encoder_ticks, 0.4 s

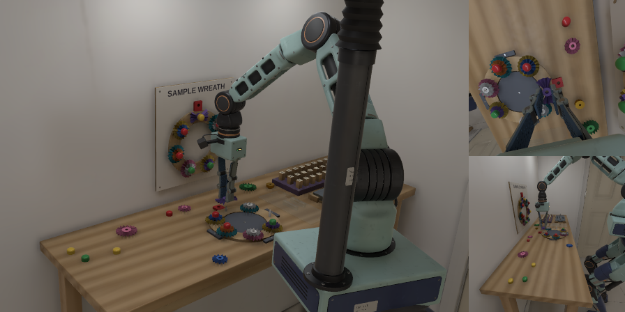R joints 9 44 31 96 -29 48 -77, 540 117 847, -1 0 -100, 93 36 -1, 20. Torso joints 329. Base. Camera -780 593 1490, 88 -33 -35, -33 -94 5
2153,2554,2400,3139,1720,2598,1174,20,329,0,0,2048

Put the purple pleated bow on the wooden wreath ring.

2151,2564,2396,3138,1716,2589,1175,16,328,0,0,2048
